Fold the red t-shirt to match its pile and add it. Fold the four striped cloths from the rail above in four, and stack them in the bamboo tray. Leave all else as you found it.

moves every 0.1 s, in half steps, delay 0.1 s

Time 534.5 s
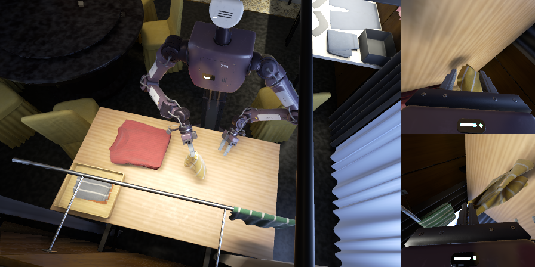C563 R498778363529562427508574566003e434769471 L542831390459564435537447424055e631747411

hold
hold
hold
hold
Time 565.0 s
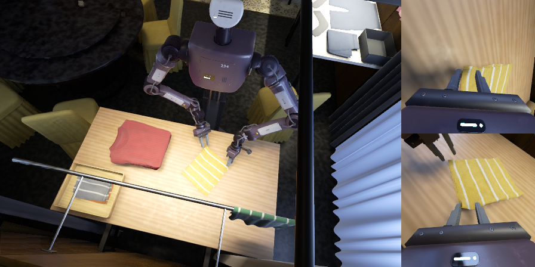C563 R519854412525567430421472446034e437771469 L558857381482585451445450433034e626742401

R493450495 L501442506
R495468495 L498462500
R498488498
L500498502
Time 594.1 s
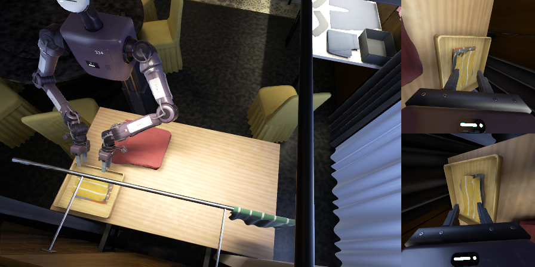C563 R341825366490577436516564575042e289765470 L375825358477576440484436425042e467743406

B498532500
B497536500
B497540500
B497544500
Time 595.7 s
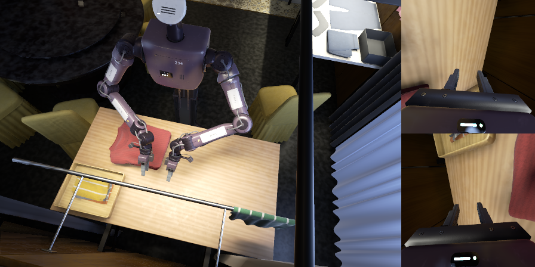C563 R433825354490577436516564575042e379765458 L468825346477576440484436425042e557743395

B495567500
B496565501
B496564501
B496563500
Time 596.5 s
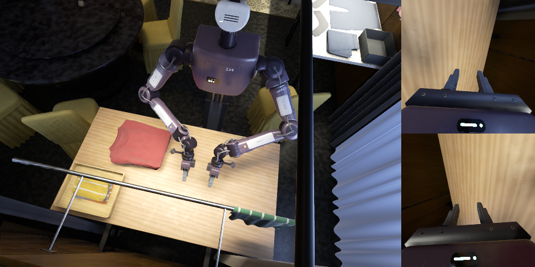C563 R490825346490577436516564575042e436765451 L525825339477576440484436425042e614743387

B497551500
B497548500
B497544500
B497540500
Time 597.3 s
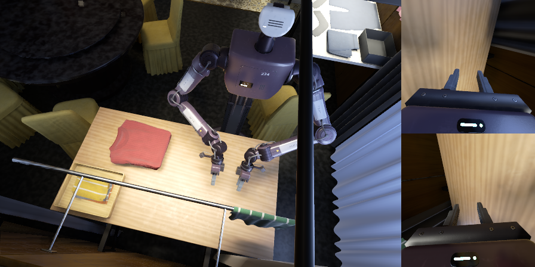C563 R529825341490577436516564575042e476765445 L564825334477576440485436425042e654743382

B499519500
B499514500
B499510500
B500505500
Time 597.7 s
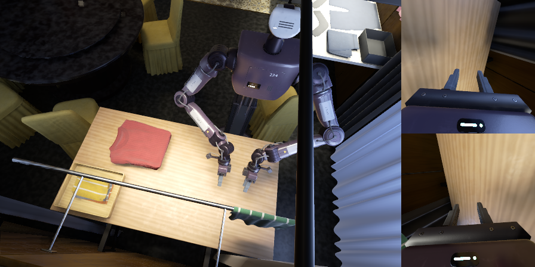C563 R537825340490577436516564575042e484765444 L572825333477576440485436425042e663743381

hold
hold
hold
hold
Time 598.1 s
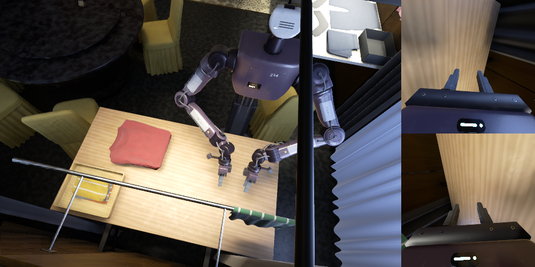C563 R537825340490577436516564575042e486765444 L572825333477576440484436425042e664743381

hold
hold
R516474489492498502500 L526474487492500502500
R532450475484498501500 L552450472484500503500
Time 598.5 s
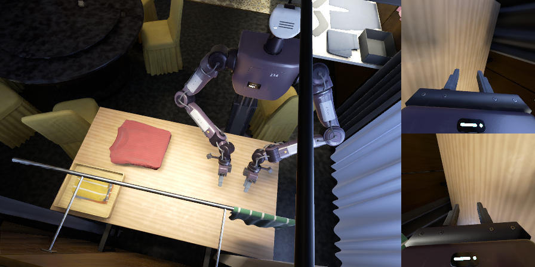C563 R537824340490576436516565575042e486765444 L572824332477576439484435425042e664743381

R539442470482498501500 L561442466482500503500
R539442470482498501500 L561442466482500503500
R537442470482498501500 L561442466483500505500
R535442473482498501503 L559442466483502505503
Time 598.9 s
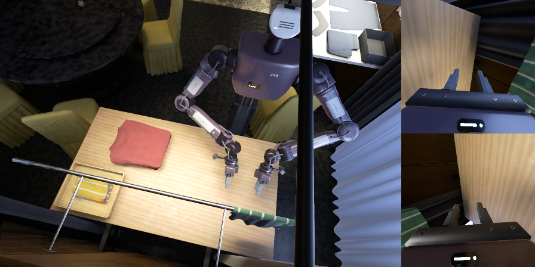C563 R546811333491566426514575565042e486763437 L586811324475566430486425435042e676734382

R535442473482498501500 L557442469480502504500
R533440473482498501500 L553440469482500503500e538464519
R515434475488498502500 L532432473488498502500e527466511
R500424480 L508424476e515470503
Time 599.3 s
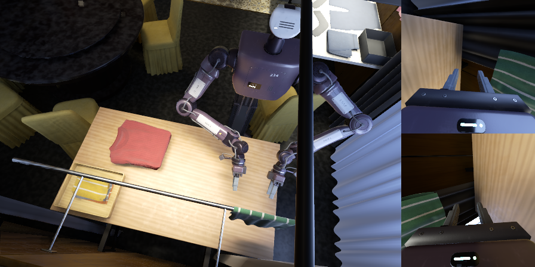C563 R553798326491556418512583555044e488759427 L598798317473556422489417445045e687726387

R491422483 L496422480498500498500
R488420482500502500500 L494420481498500498500
R490422482 L496422480498498500500
R492420481 L498422480496498501500
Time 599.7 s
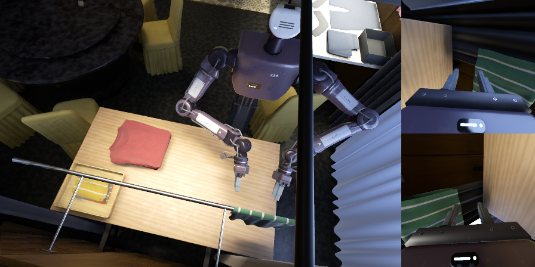C563 R551781321491556418512583555045e488758425 L598781312473554420489416447045e691720389

R493422483498502500500 L498422480
R492422481 L496420480498498498500
R491418475494500501500 L495418476494498499500e491478485
R491416473490500502500 L492414471490500502500e493478487
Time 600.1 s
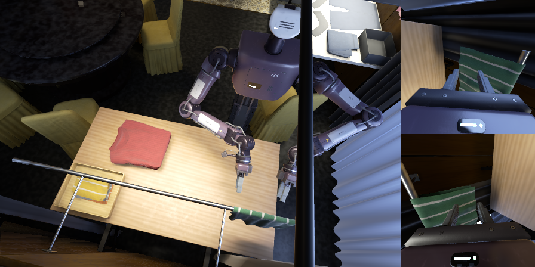C563 R550763316490555417512584554045e492759423 L598763306474552419489415449045e691716388

R492414471486500503500 L490414469488500502500e489478486
R492414471486500503500 L490414471488500502500
R492412471486500503500 L490414471488500502500
R492418471490500502500 L493420473492500502500
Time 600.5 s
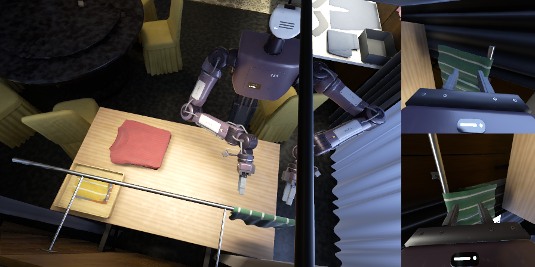C563 R548744309489546412510588546045e495756416 L596744299473544415491410456045e689710385

R493446475502500500500 L493448475504500499500
R494478479516500497500 L492476479514500497500
R494492479524500495500 L494490479520500496500
R492494479524500495500 L494492479522500496500
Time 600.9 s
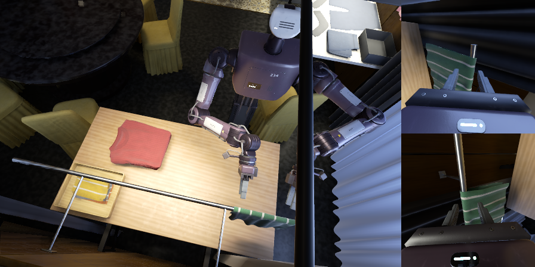C563 R547735303489551415510586551045e504756410 L595735293473549417490413452045e685707381

R492492479524502495500 L494490481522500496500
R492492481524502495500 L493492483521500494500
R495500483523500493500 L493500483521500494500
R493510483525500493500 L492510481524500495500
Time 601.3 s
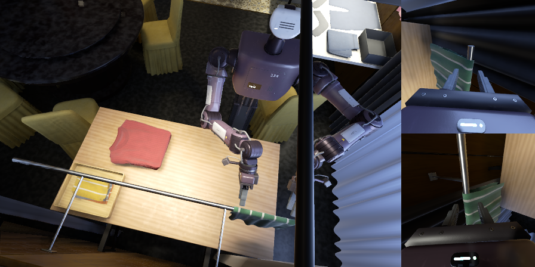C563 R546734297491567426514574566045e519753404 L594734288475563427487423438045e677704375

R493514483527500495500 L494514481524500495500
R494516481526500495500 L494516481524500495500
R494526479516500497500 L491522477513500495500
R494532479 L491530477
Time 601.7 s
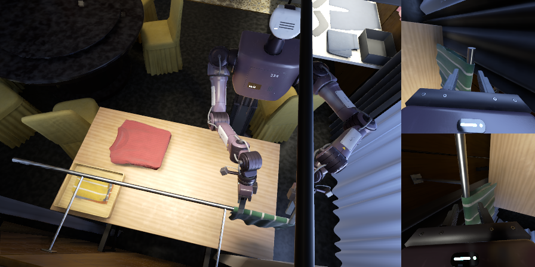C563 R545738292495580441516559579045e528746398 L593738282478576439484435425045e667701370

R494520489 L496520489
hold
hold
hold
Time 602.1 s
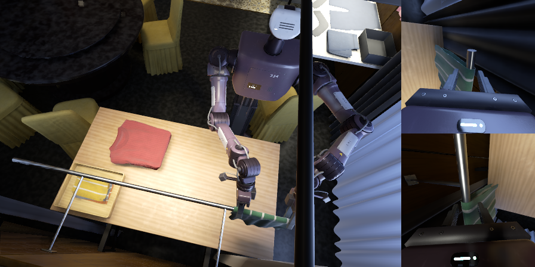C563 R544742289495581442516558579045e528744397 L592742279478576439484436425045e664702369

hold
hold
R494500501 L494500501
R494500501 L494500501
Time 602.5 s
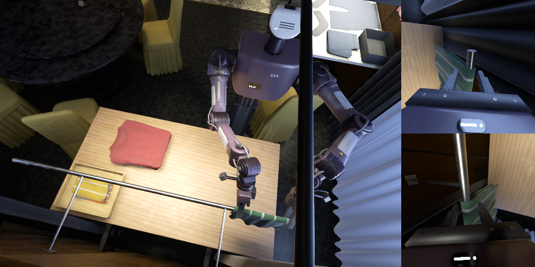C563 R544742289495581441516559579045e528744397 L592742279478576439484435425045e664702369

R494500501 L496500503
hold
R499496504
hold
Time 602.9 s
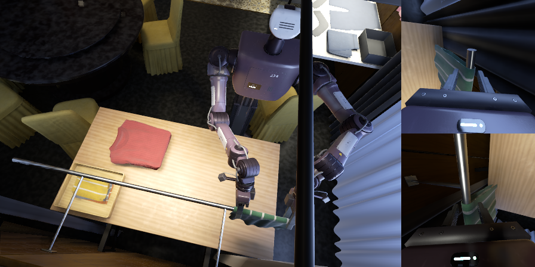C563 R544742289495581441517559579045e528744397 L591742279478576439484435425045e663702369

R499498504
hold
hold
R497498505500500500497 L497498505500500500497
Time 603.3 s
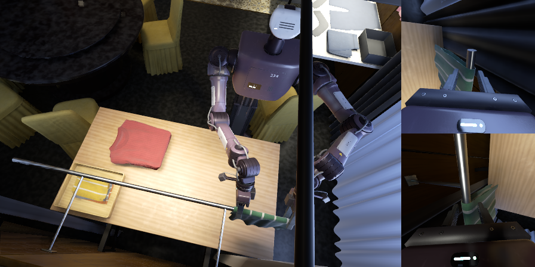C563 R544742289495581441516559579045e528744397 L592742279478576439484435425045e663702369

hold
hold
hold
L499498504500500500497
R498498502500500500497
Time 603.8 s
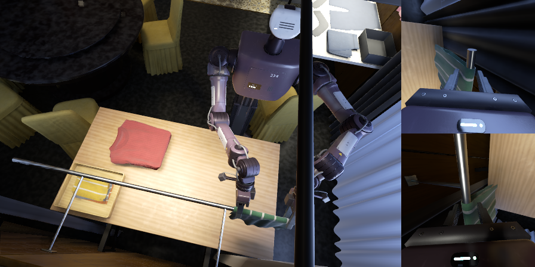C563 R544742289494581442516559579042e528744397 L591742279478576439484435425042e663702369

L498498502500500500497
R499498504498500498497
L497496505500500500497
R497498505500500500497
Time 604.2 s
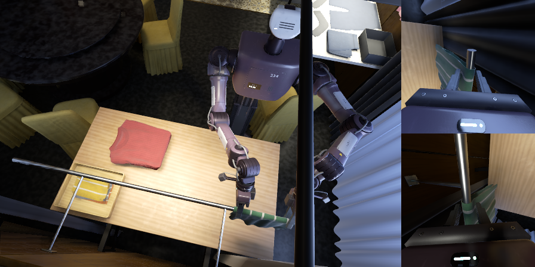C563 R544742289495581441517559579036e528745397 L592742279478576439484436425036e663702369

L497498505500500500497
R498498502500500500497
L499498504500500500497
R499498504500500500497
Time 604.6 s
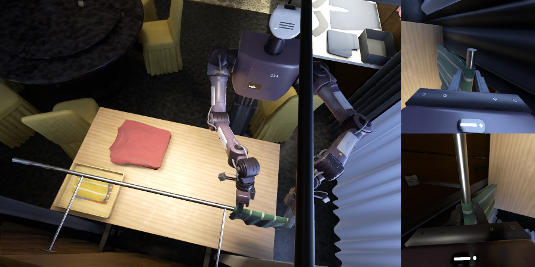C563 R544742289495581441517559579030e528745397 L591742279478576439484436425030e663702369

L499498504500500500497
R499498504500500500497
L499498504500500500497
R497498505500500500497
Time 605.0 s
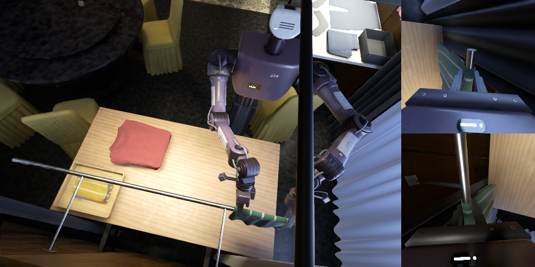C563 R544742289495581441517559579024e528744397 L591742279478576439484436425024e663702369

L499500506500500500497
R497500505500500500497
hold
hold
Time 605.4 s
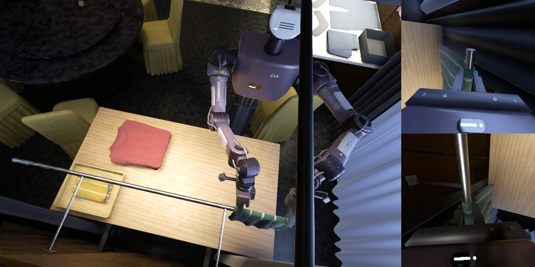C563 R544742289495581441516559579021e528744397 L591742279478576439484435425021e663702369

hold
R499498506 L500498508
R500494508 L500496510
R500492512 L500492512
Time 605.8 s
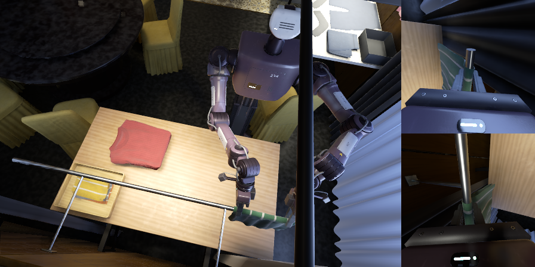C563 R544742289495581441516559579021e528744397 L591742279478576439484435425021e663702369

R501488514 L501490516
R501486514 L501488516
R501486514 L501488516
R501488514 L501488516
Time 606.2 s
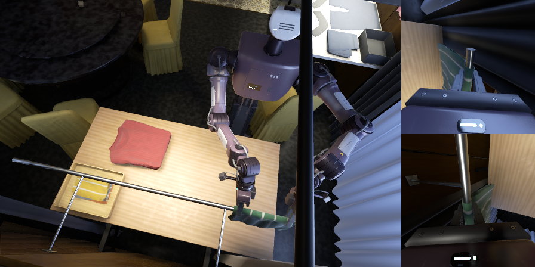C563 R544741289495581442517558579021e528745397 L592741279478576439484436425021e664701369

R501488514 L499490515
L498492513
R498494511 L498494513
R498492511 L500494510
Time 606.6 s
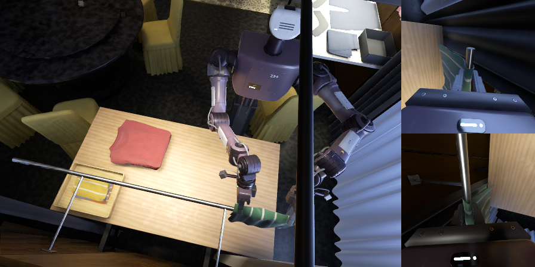C563 R544739291495581441517559579021e528745397 L592739281478576439484435425020e665701369

R500494510 L500496510500500500497
R499498506500500500497 Le493494497
hold
hold
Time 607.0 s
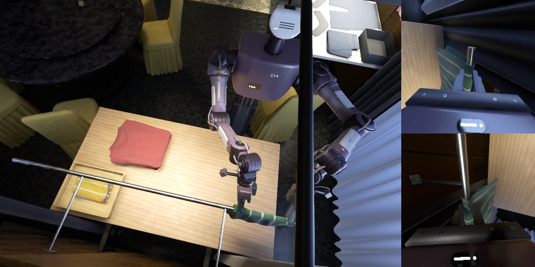C563 R545738292494581441516559579019e528745397 L592738282478576439484435426019e665700370

L496500503502500500497
hold
R499502504500500500497 L498502502500500500497
hold
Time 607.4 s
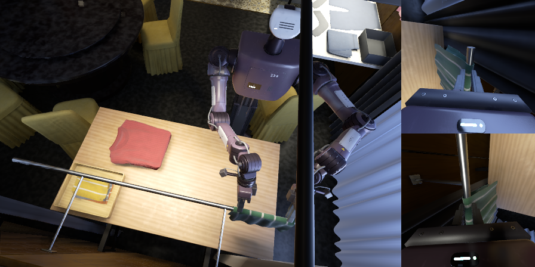C563 R544738292494580441516559579016e528745397 L592738282478576439484435425014e665699369

R496502503502500500497 L498504502502500498497
hold
R496504501502500500497 L496504501502500500497
hold
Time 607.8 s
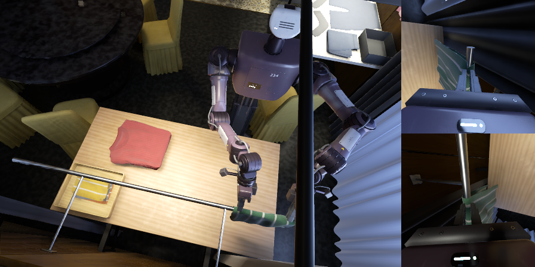C563 R545737292494580441516559579011e529744397 L592737282478576439484435425007e664699369

R498506500500500498497 L498506500
L498506500500500500500
R496506499
hold
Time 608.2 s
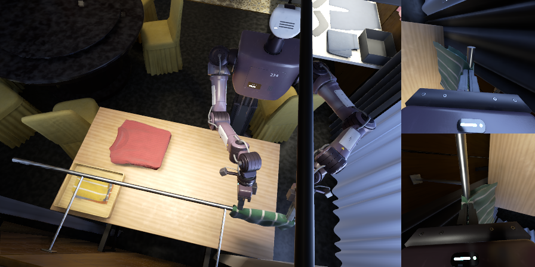C563 R545737292495580441517559579002e529745397 L592738283478576439484435425002e664699369

hold
hold
hold
hold
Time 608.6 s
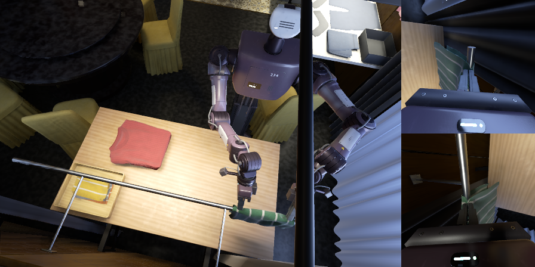C563 R545737292495580441517559579002e529745397 L592738283478576439484435425002e664700369

hold
hold
hold
hold
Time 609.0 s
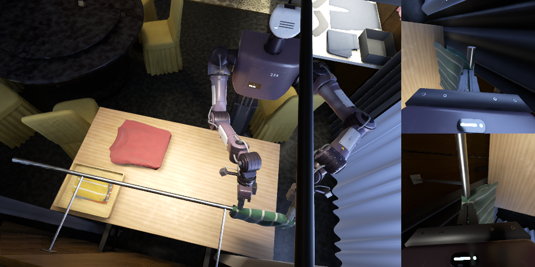C563 R545737292495580441517559579002e529745397 L592738283478576439484435425002e664700369

hold
hold
hold
hold
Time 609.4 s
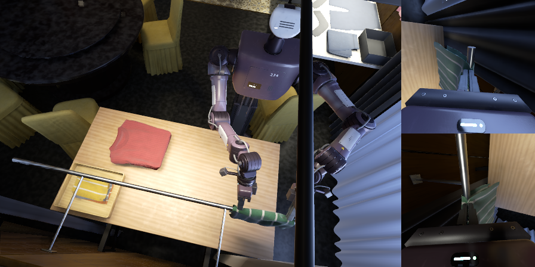C563 R545737292495580441517559579002e529745397 L592738283478576439484435425002e664699369

hold
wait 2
R496504499 L498502498
R496502501 L498500500
R496500503 L498498502
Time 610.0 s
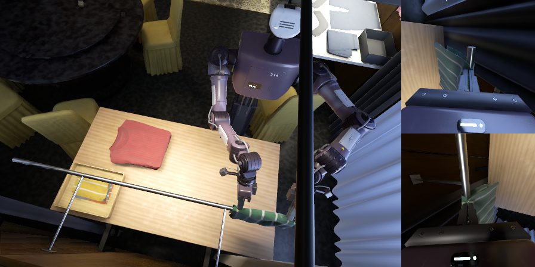C563 R545737292495580441517559579002e529745397 L592738283478576439484436425002e664699369

R497498505 L499496504
R499496506 L499494506
R500494508 L498492509
hold
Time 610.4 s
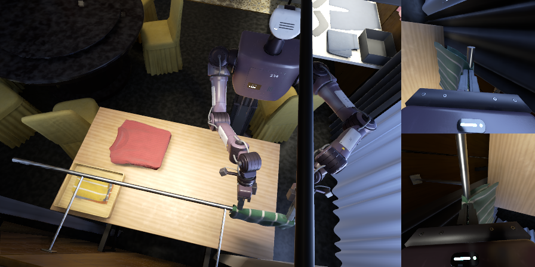C563 R545737293495581441517559579002e529745397 L592737283478576439484436425002e665699369

hold
hold
hold
hold
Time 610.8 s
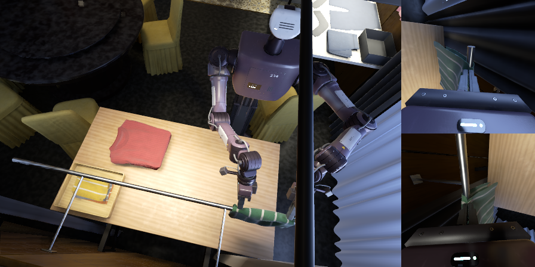C563 R545737293495581441517559579002e529745397 L592737283478576439484436425002e665699370

hold
R499496504 L499498504
L499498506
hold
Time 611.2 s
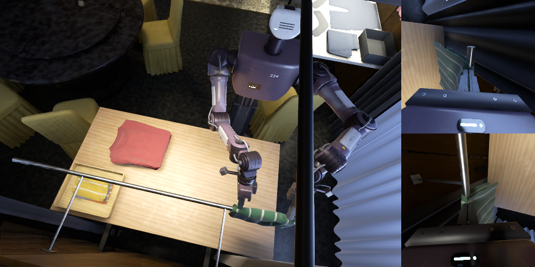C563 R545736293495581441517559579002e529745397 L592737283478576439484436425002e665699370

hold
hold
hold
hold
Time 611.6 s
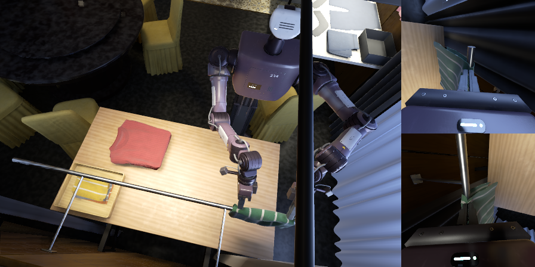C563 R545736293495581441517559579002e529745397 L592737284478576439484436425002e666699370

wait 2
R500490518487500505500 L501488518488500502500
R502480532475502507500 L506478531476500505500
R506476540471500506500 L507474537471500506500
R506472540469500506500 L505472538471500506500
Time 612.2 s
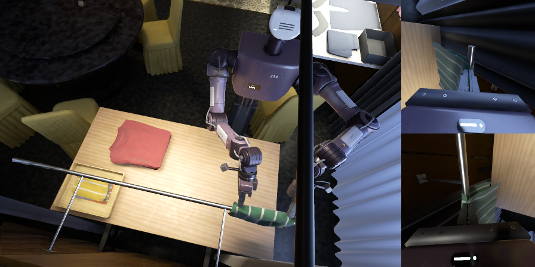C563 R545735296492574434515567573002e525749400 L593735286477570433485429431002e671701372

R503468536471500506500 L503466536474500505500
R501464528474500505500 L501462528476500505500
R499478516486500503500 L499476516486500503500
R499492504
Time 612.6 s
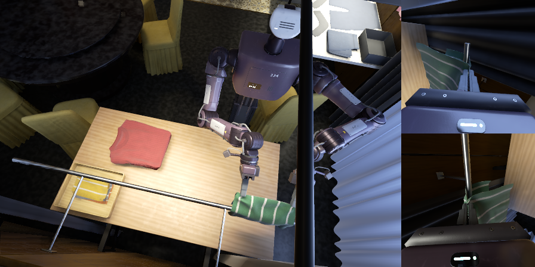C563 R547727304489557419512582556002e514754406 L595727294474554420489416447002e681703378

hold
hold
hold
hold
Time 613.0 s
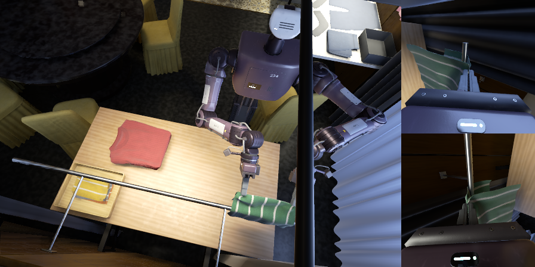C563 R547727303489556418511583555002e513754406 L595727294474553419489415448002e682703379

hold
hold
hold
hold
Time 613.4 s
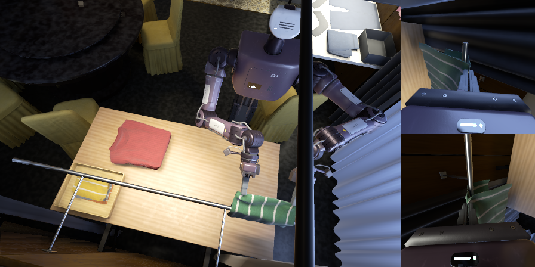C563 R547727304489556418511583555002e513754406 L595727294474553419489415448002e682703379

hold
hold
hold
hold
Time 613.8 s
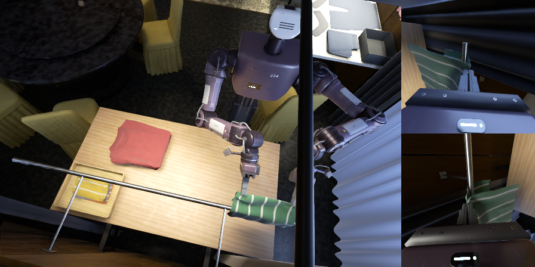C563 R547727304489556418511583555002e514754406 L595727294474553419489415448002e682703379

hold
hold
hold
hold
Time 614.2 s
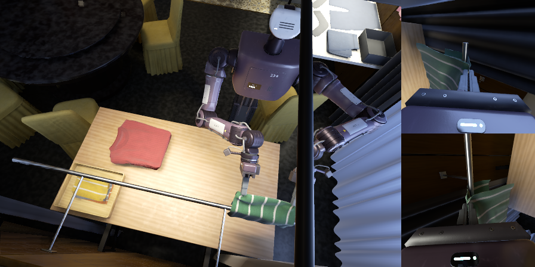C563 R547727304489556418511583555002e514754406 L595727294474553419489415448002e682703379

hold
hold
hold
hold
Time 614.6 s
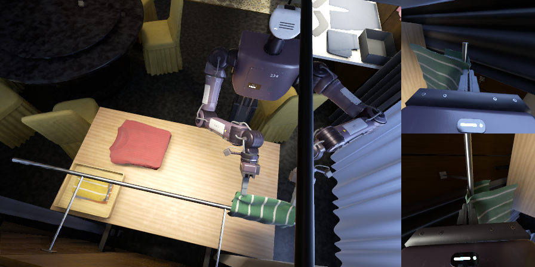C563 R547727304489556418511583555002e514754406 L595727294474553419489415448002e682703379

R499480516486500503500 L501478516488500502500
R502460530474500505500 L504460530476500505500
R503452538473500505500 L505452538474500505500
R505452536473500505500 L505452538475500507500
